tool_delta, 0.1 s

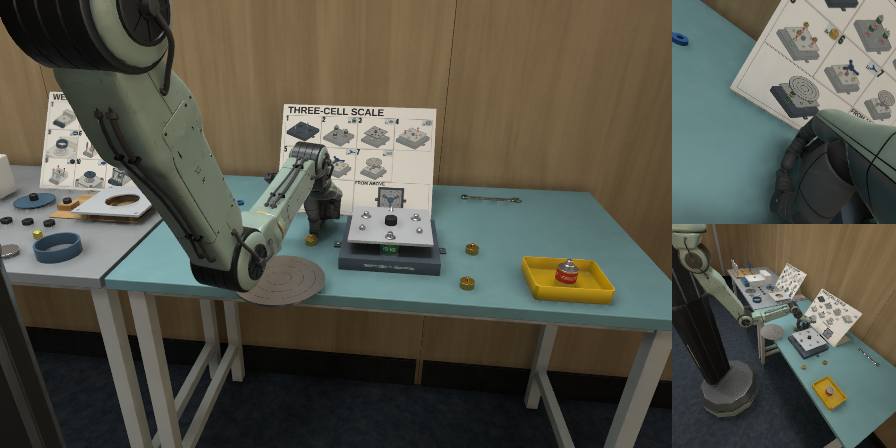R -41 555 1106, 0 100 0, 27 1 96, 0, tips 22 43 128, 25 69 131, 8 53 78, -13 50 70. Base. Camera 1405, 0 44 90, 100 0 0

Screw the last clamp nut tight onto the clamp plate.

R500500493500500500501t501502499i500497499m500500499r500500500 B500500500
